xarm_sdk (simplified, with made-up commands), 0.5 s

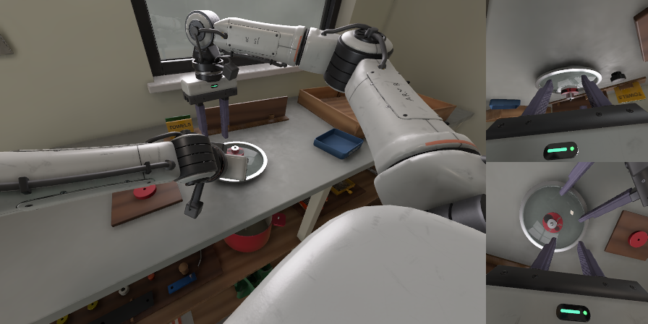R 530 -316 93, 1 0 -100, 16 99 0, 52. L 441 -293 37, 43 -58 -69, 81 59 0, 70. Camera 131 -57 377, 57 -53 -63, -68 -73 0
right.set_servo_cartesian([530.0, -315.9, 93.3, 179.9, 0.6, 170.5])
right.set_gripper_position(344)
left.set_servo_cartesian([440.6, -293.2, 36.8, -180.0, 46.2, 126.3])
left.set_gripper_position(465)

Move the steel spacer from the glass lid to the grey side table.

right.set_servo_cartesian([487.1, -353.3, 64.4, 179.9, 0.0, 170.5])
left.set_servo_cartesian([440.1, -292.5, 26.0, -179.5, 44.9, 126.6])
